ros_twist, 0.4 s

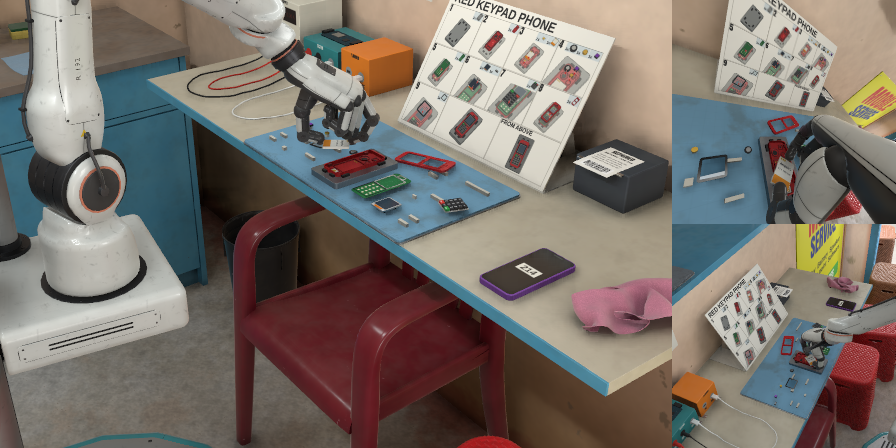R 559 111 59, 1 3 -100, 87 -49 -1, 25, tips 24 35 155, 24 99 156, 9 64 89, -15 61 79, -31 59 72. Base. Camera -131 -1332 791, 37 79 -49, 90 -44 -2

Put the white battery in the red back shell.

twist: {linear: {x: 0.013, y: -0.024, z: -0.001}, angular: {x: 0.02, y: 0.03, z: 0.71}}
gripper: {position: 0.010}
thumb: {thumb_x: 0.000, thumb_y: 0.000, thumb_z: 0.000}
index: {index_x: 0.000, index_y: 0.000, index_z: 0.000}
middle: {middle_x: 0.000, middle_y: 0.000, middle_z: 0.000}
ring: {ring_x: 0.000, ring_y: 0.000, ring_z: 0.000}
little: {little_x: 0.000, little_y: 0.000, little_z: 0.000}
cmd_vel: {linear: {x: 0.000, y: 0.000}, angular: {z: 0.000}}
